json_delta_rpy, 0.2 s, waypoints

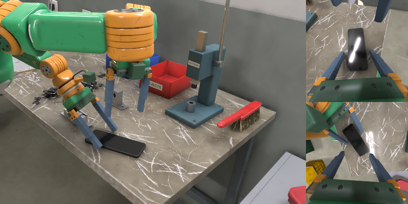R 262 -314 122, -3 6 -100, 80 -60 -6, 80. L 266 -257 21, 3 -67 -74, -100 -4 0, 80. Camera -306 -587 473, 84 30 -46, 38 -92 9

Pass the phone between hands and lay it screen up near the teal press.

{"right": {"position": {"x": 0.1, "y": 0.2, "z": 0.7}, "rotation": {"roll": 1.1, "pitch": -1.4, "yaw": 5.5}}, "left": {"position": {"x": 0.4, "y": 0.3, "z": -7.4}, "rotation": {"roll": 0.1, "pitch": 0.0, "yaw": 0.1}}}
